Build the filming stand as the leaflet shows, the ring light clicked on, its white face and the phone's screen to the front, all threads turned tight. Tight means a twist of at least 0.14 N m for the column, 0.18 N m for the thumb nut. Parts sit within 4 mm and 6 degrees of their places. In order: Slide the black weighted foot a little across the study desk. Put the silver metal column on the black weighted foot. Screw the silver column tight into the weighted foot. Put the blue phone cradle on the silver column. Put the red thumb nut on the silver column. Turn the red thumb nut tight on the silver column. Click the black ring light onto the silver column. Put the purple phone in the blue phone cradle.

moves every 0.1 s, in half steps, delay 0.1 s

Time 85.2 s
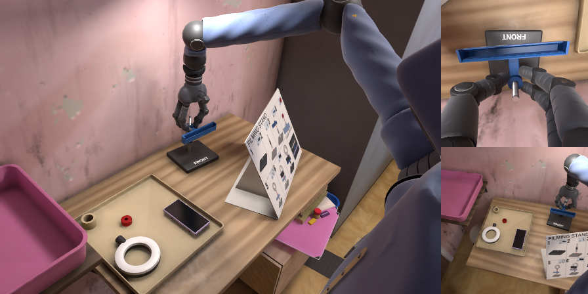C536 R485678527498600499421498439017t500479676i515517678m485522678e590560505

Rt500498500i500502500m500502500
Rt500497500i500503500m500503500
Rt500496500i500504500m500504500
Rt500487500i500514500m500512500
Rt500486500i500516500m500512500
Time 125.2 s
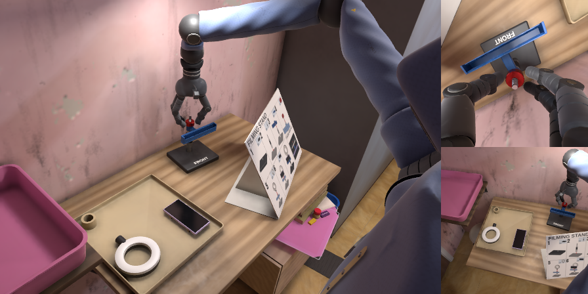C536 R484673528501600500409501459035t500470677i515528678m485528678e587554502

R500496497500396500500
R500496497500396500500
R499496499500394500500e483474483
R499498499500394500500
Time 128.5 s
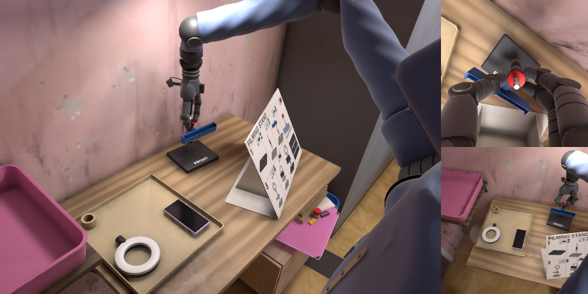C536 R484673527501600500521500598025t500476676i515523678m485524678e583545496

Rt500512496i500492497m500489497
Rt500518493i500488495m500485495
R501496496t500514495i500491497m500489497
R501496496500512500500i500490497m500489497e501524513
R500496497500530500500m500488497
R501496499500554500500t500514495i500489496m500487496
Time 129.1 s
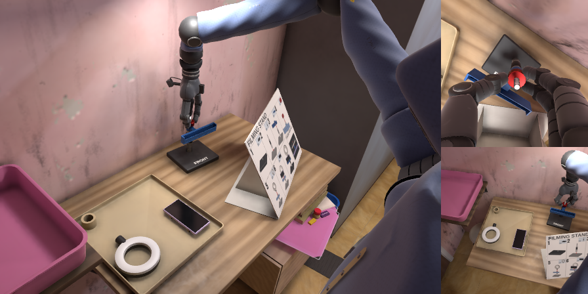C536 R484673527501600499527500596023t500478676i515523678m485524678e583546497

R501496499500578500500t500516494i500487496m500485496
R500496497500594500500t500518493i500486495m500485495
R500496497500600500500
R501496499500602500500m500485495
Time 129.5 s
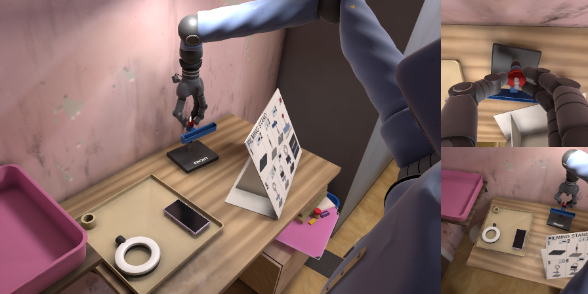C536 R483673527500600499580500559022t500478676i515523678m485523678e586554501

R503496497500602500500
R503496497500602500500e500532514
R503496497500604500500
R504496496500604500500
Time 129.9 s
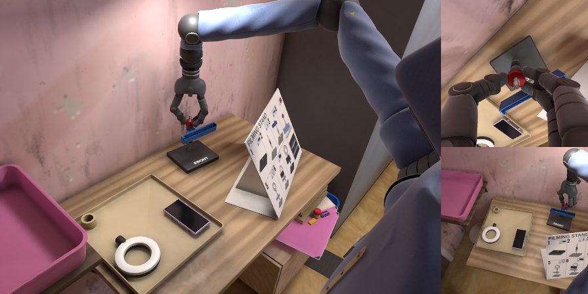C536 R483673528500600499599500490022t500478676i515522678m485523678e588560504

R503496494500602500500
R503496494500602500500e498528510
R503496494500604500500
R503496494500602500500
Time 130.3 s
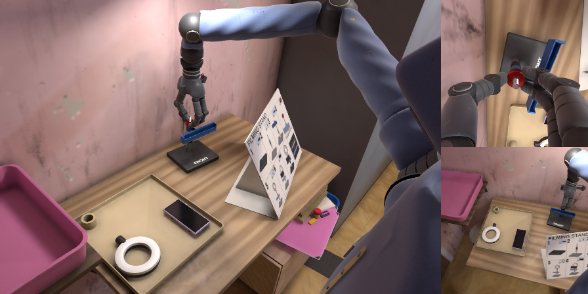C536 R484673528500600500567500426022t500477676i515522677m485522678e589565507

R503496494499602499500e496526507
R502496493499602499500
R502496493500604500500
R502496493500604500500e498526507
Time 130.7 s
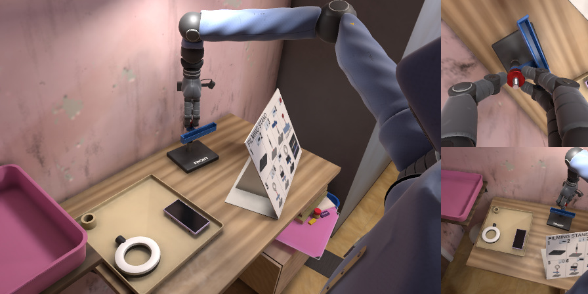C536 R484673528500600500499500400022t500477676i515521677m485522678e590570508

R502496493500602500500
R500496492500600500500
R500496492500596500500e493520504
R500496492500592500500e493510501
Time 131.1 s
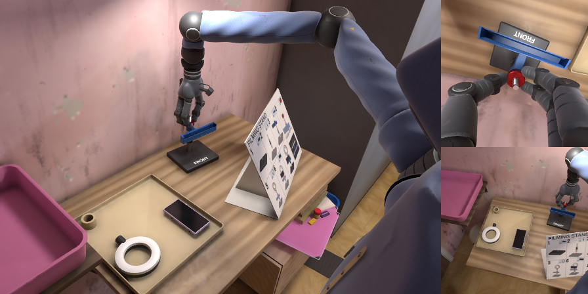C536 R484673528500600501433501426022t500477676i515521677m485522678e591573510

R500496492500590500500e492506500
R499496493499590501500e494504500
R499496493499588501500e492476491
R499496493500586500500e485448481
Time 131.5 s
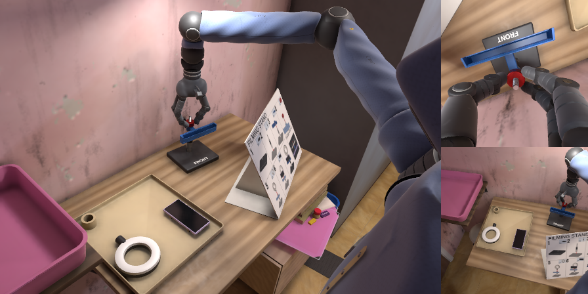C536 R484674528500600500404500473022t500477676i515521677m485523678e590573509

R499496493500578500500e483440477
R497496494500566500500t500520492i500491497e488462484
R499496499500550500500i500494498m500483494
R500496500500538500500
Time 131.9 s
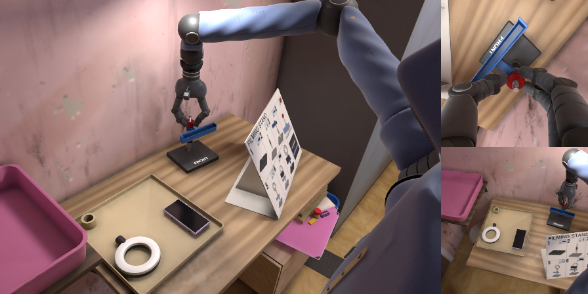C536 R484674526501600500403501526021t500478676i515517676m485525678e588562506

R499496501500528503500
R501496501501516501500
Ri500497498m500480493
Ri500496499m500478493
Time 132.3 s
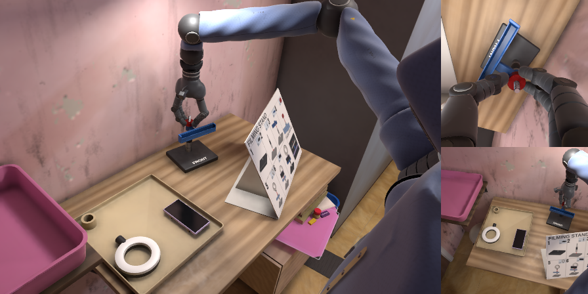C536 R484674526501600501407500538020t500479676i515516676m485527678e589564506

hold
R504496501500500500500t500511496i500497499m500486496
R504496501500494500500t500502500i500500499m500498500
R504496501500490500500t500499500i500501500m500501500
R503496503499488499500t500497500i500502500m500502500
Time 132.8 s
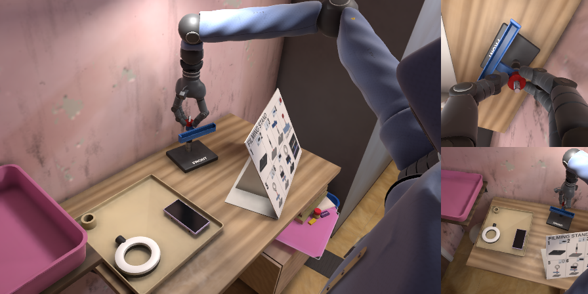C536 R484674526500600500406500535021t500478676i515517677m485528679e589564506

R503486503500490500500t500496500i500503500m500503500e492490494
R501462501500494500500t500493500i500508500m500505500e496476490
R503430494501494501500t500485500i500520500m500513499e500448480
R499406479506490506500t500478500i500528500m500520499e513434476
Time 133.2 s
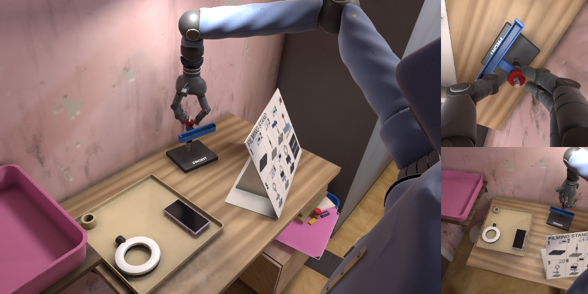C536 R484669527500600500404500529032t500473676i515523677m485532679e589561505

R495402455511480511500t500473500i500530501m500525499e534440481
R488428422520464517500t500472500i500528501m500527500e555462494
R484462398525450523500t500472500i500527500m500528500e564486505
R480482385531444523500t500471500i500526500m500524500e558502511
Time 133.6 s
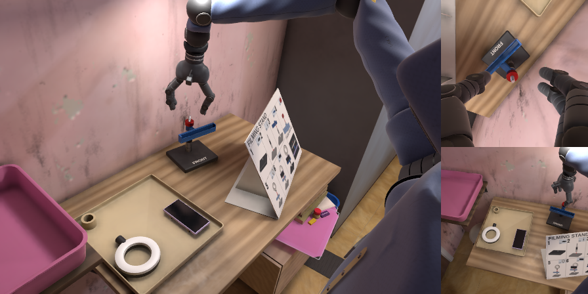C536 R482652513487598511401486504103t500438677i515561679m485564679e600547502

R479490384532444522500t500481500i500522499m500520499e538504508
R476500378534444517500t500487500m500511500e516498502
R476508375532444513500t500493500m500505500e496492496
R476518378530444508500t500495499i500502500e476492493
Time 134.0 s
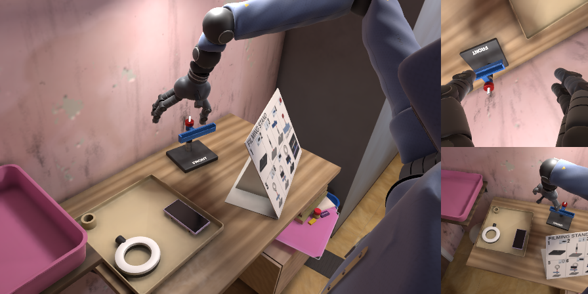C536 R476652489467591525411478460144t500416677i515582678m485584678e603545501

R478530379528444503500t500498499e458496491
R479544387524448499500t500501500e442504492
R479552389518450493500t500501500e432510491
R479558395514452489500e425514489
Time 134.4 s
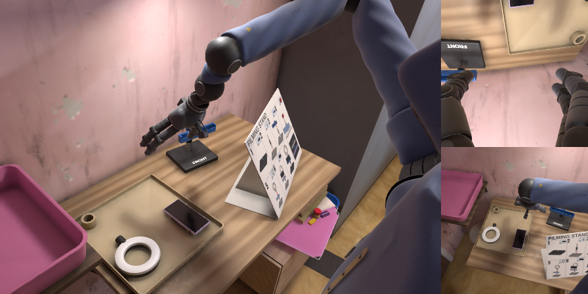C536 R472661465457586527433489427146t500415677i515583678m485584678e590544498

R477560394511450489500e425520489
R477558394509450489500e427522488
R480554394507450487500e428524486
R477552394507448487500e427526485
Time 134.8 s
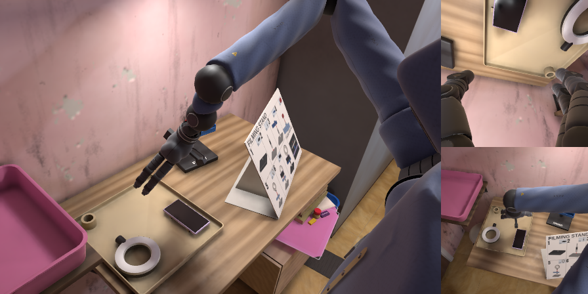C536 R467674443457589518463501407145t500415677i515583678m485584678e573546494

R476550392506446489500e427530482
R476550389507446490500e427532482
R478548391506446492500e430534479
R478546391504446493500e432536479
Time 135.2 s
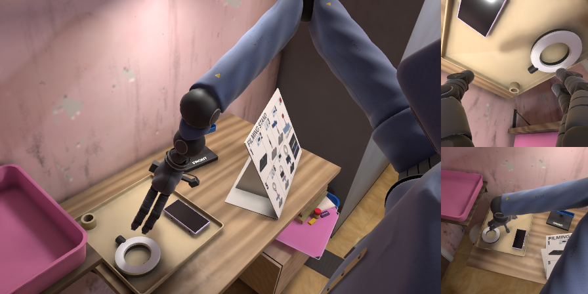C536 R462685420459591506501508400145t500415677i515583678m485584678e556551488

R480542402503450494500e441536482
R486532422501460496500e455532488
R488520447499474499500e475524494
R495508474499488499500e491516503
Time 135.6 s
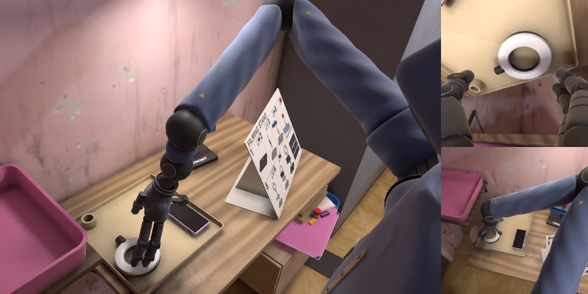C536 R459692404462592496530509405145t500415677i515583678m485584678e545556483

Re500512506
hold
hold
hold
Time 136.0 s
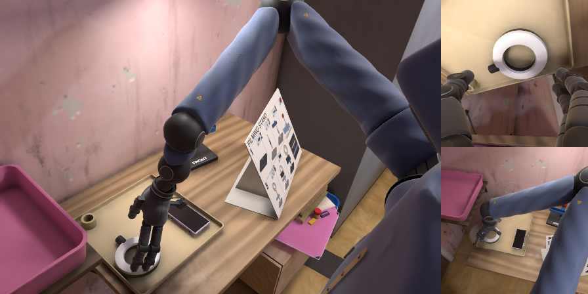C536 R458692403462593495532508406145t500415677i515583678m485584678e544557483

hold
hold
R503498497
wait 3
R499522501494498497500
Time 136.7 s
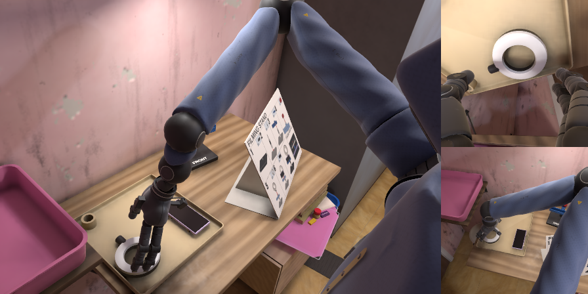C536 R459692403462593495532508405145t500415677i515583678m485584678e544557484

R496546504490496493500e504546524
R497558506490496490500
R497550503494498494500
R500540500497498497500
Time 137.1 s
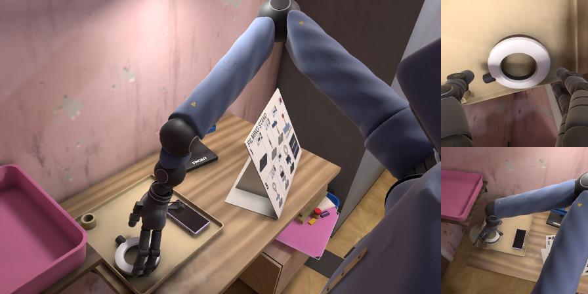C536 R458702404468594489534501406145t500415677i515583678m485584678e544564486

R500528503
R494516514
R488506528e515508513
R487500538e520504514
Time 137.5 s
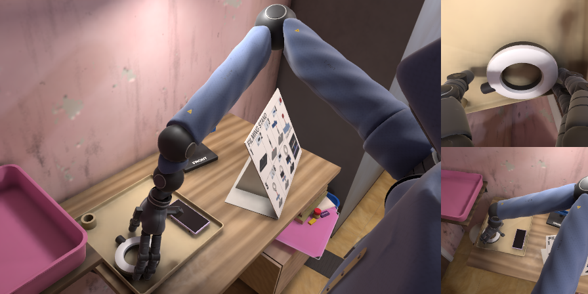C536 R457707407468594488535500406145t500415677i515583678m485584678e544570489

R485498542e521506516
R485498542e521506516
R484498541e520506514
R487496532e517504512
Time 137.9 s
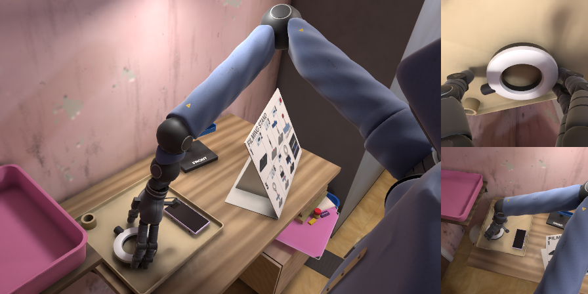C536 R454708417468594488535500406146t500415677i515584678m485584678e549570492

R490496524
R494498514
hold
hold
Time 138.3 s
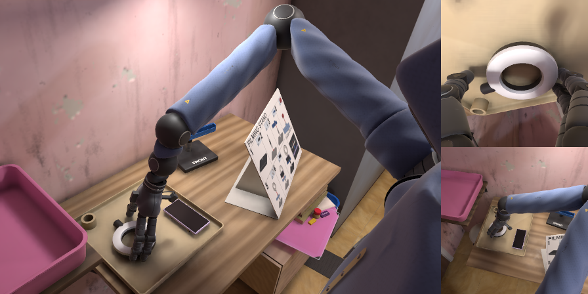C536 R452708420468594488535500406146t500415677i515584678m485584678e550570492

hold
R504496487500518500500t500502501i500498501
R509496477500536500500t500509502i500493502m500494501
R507496476501546499500t500516504i500487503m500488503e466500480
R502496484501550499500t500521503i500483503m500483503e461496474
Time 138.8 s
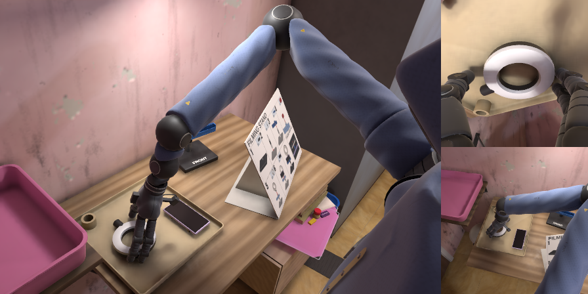C536 R453707419467594492523500403142t500418677i515582679m485583679e548571491

R500498492501550499500t500496499i500501499m500501499e461494471
R500500494501550501500t500488497i500508498m500507498
R499500496501552501500t500486496i500510497m500510497
R500498494501552499500t500494497i500505498m500505498e452496463
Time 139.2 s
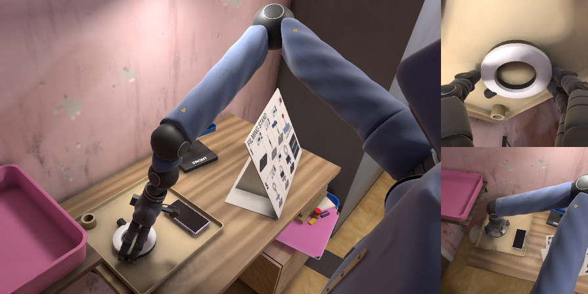C536 R453707417467594504487500401131t500423679i515576679m485576680e541569486

R499498493501554499500t500499499i500501499
R499498493503556500500i500499500
R500498494503550500500e454500458
R499498496501540501500m500499500
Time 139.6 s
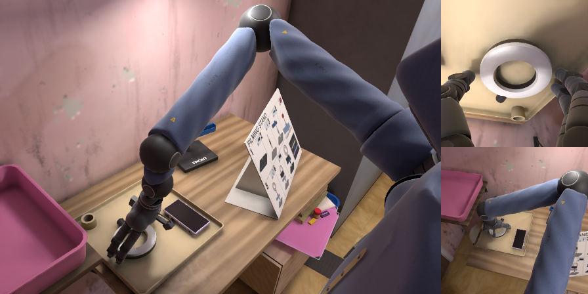C536 R453707417472594518446500416141t500418676i515581678m485581678e528568476

R500498497500522500500
hold
hold
hold
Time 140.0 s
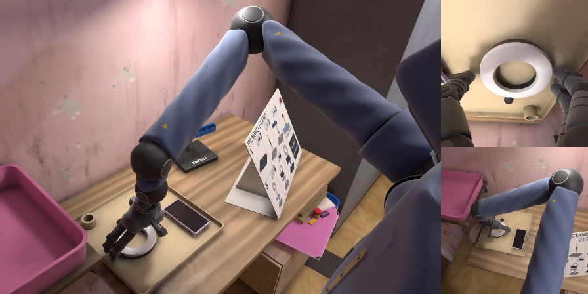C536 R453707417475594522435500424140t500418676i515581678m485580678e526569474

R500498492503516500500t500505500i500494500m500494500
R502498490501528499500
R500498492501522499500i500494500m500494500
R500498497t500503500i500494500m500494500
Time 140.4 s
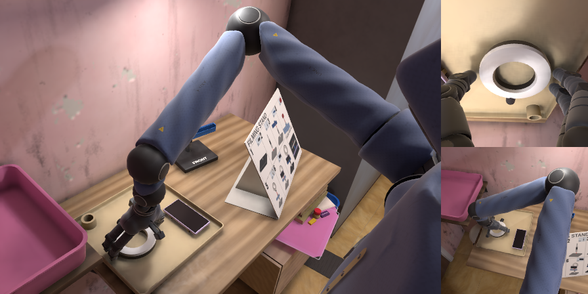C536 R454707416478594525426501432131t500422676i515576678m485575678e523569470

Ri500494500m500494500
Rt500502500i500494500m500494500
R500498497500500500500t500503500i500493500m500494500
Rt500504500i500493501m500494501
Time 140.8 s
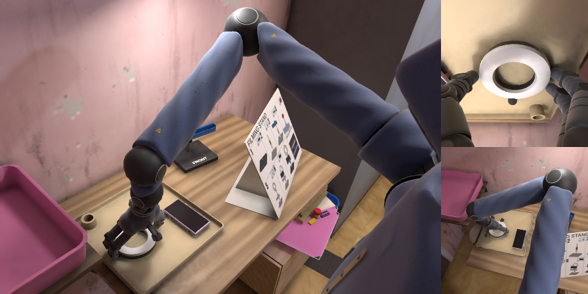C536 R454707416478594526425501434124t500424677i515571677m485570678e522569470

Rt500499500i500493501m500499501
Rt500505501m500495501
Rt500516502i500488501m500488501
Rt500527502i500481501m500480500
Rt500529501i500478501m500478500
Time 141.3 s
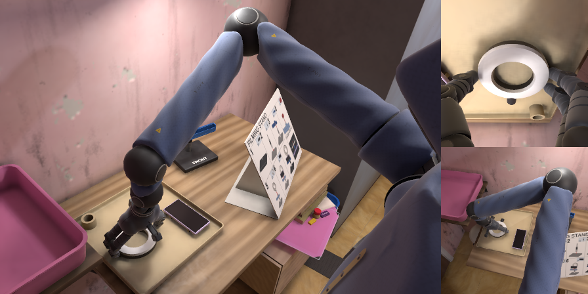C536 R454707416478594526425501434118t500426677i515567678m485567678e523569470

R500494497t500530501i500476501m500476500e499492496
R501472499i500476500
R503444500503498500500
R505412511507488499500i500477500m500477500
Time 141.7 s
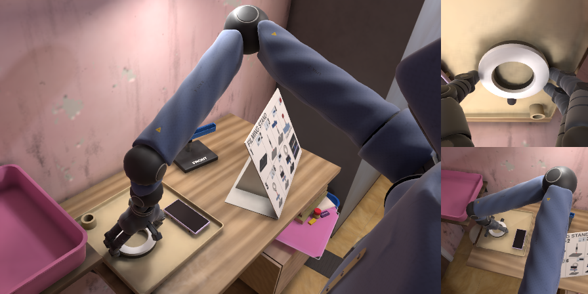C536 R454704416478594526425501434117t500427677i515566678m485566678e524564470

R512396527511474497500e549424508
R522402551523456495500
R529422570533442491500
R531436581538436488500
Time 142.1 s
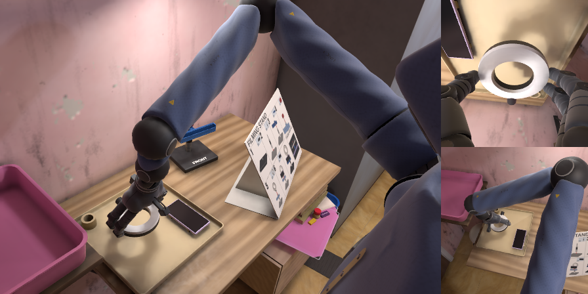C536 R457685424473591531443511418117t500427677i515566678m485566678e536548472

R531440584540436486500e566446519
R533442583541436482500e568448518
R534444584543436481500e569452517
R534444584546438481500
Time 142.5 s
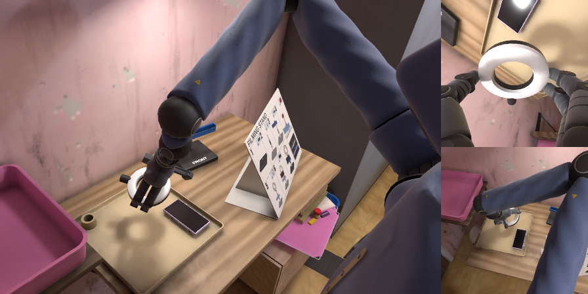C536 R463673443465584541488540409117t500426677i515566678m485566678e550537476

R534444584547440479500
R533448583548442475500
R531450584550444474500e569476519
R531452581551446472500e570478518
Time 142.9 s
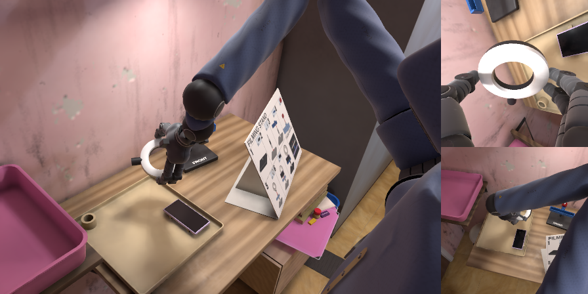C536 R470662461458575551533565432117t500427677i515566678m485566678e566530480

R533452583553448471500e573486524
R533454583554450470500e575494528
R534456584554452470500e579500529
R533460583556456468500e579506529
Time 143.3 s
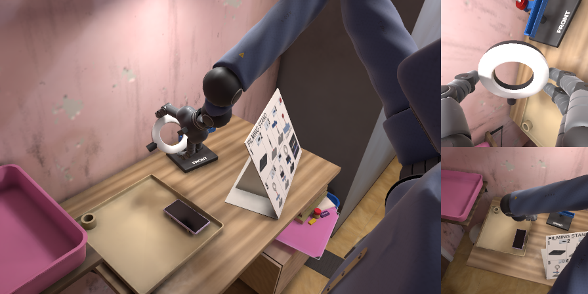C536 R476652480451564559566572478117t500427677i515566678m485566678e582527485

R530460580554460467500e580510531
R531462575554462467500e580514531
R529464573553466468500e582518532
R527466568550470468500e580522531
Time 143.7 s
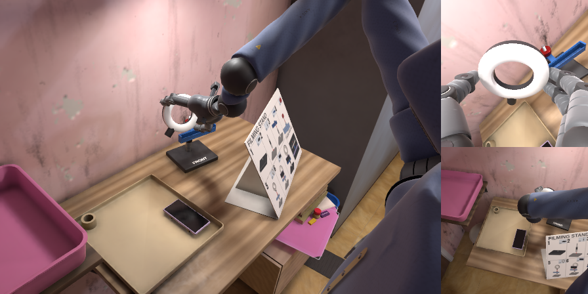C536 R483645497446552566581553525117t500426677i515566678m485566678e599529490

R526470567547472468500e583526528
R524472568549474470500e587530530
R517484570544478471500
R509496572541480474500
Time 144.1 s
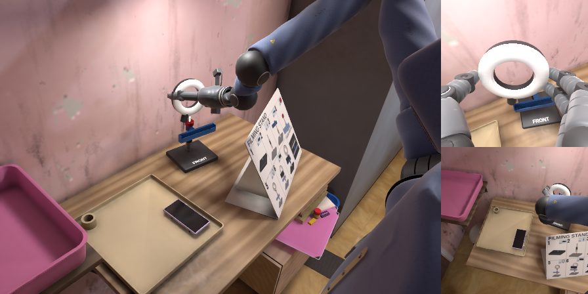C536 R487640510443542570582525552117t500426677i515566678m485566678e611531494

R496510562531486481500e557564539
R488522545517492489500e539576540
R486522522e524566533
R493510507e519540520
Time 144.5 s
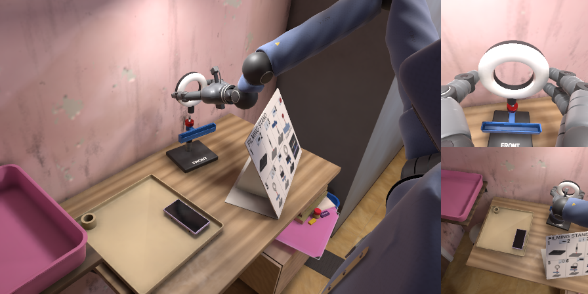C536 R486642525441535573578500563117t500426677i515566678m485566678e622545502

Re511516509
hold
hold
hold
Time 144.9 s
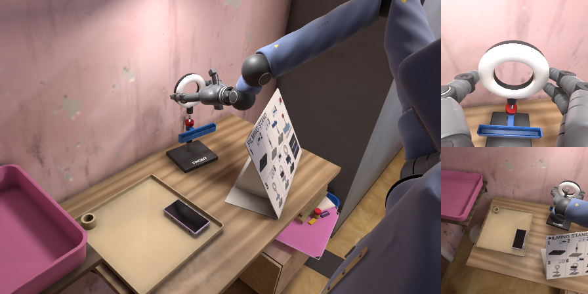C536 R486643525441535573578500563117t500426677i515566678m485566678e622546503

hold
R499496496
hold
hold
hold
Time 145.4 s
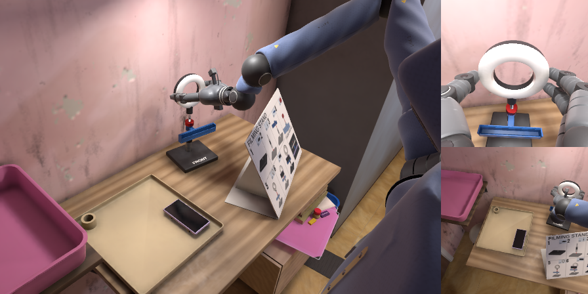C536 R486643525441535573578500563117t500426677i515566678m485566678e622546503

R501502496503500500500t500535500i500474500m500474500e510522510
R501508496t500540499i500470499m500470499e514538517
R503512497t500541499i500469499m500469499e518542519
R501510496501500501500e518542519
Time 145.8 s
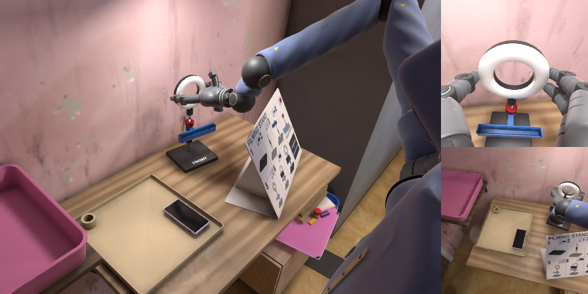C536 R486645526441534573578499563117t500427677i515566678m485566678e624551505

R500512494e518544519
R500510494e518540516
R499506496
hold
